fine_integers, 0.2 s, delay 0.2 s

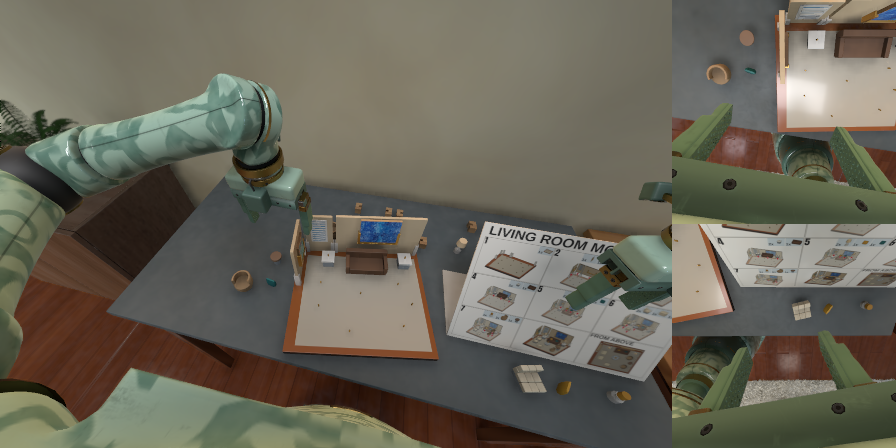R 338 -334 319, -1 -1 -100, 20 -98 1, 68. L 396 181 309, 7 -1 -100, -8 -100 0, 100. Base. Head 12 49. Camera 119 16 649, 65 13 -75, 20 -98 0
33814,-33350,31884,31139,3102,-115,6817,39649,18090,30924,31312,-1216,1164,10050,0,0,0,2012,8496

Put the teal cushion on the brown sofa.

33803,-33353,31880,31131,3101,-114,6817,37383,20056,21320,31166,-1980,1830,8850,-6,-1,-4,2008,8496
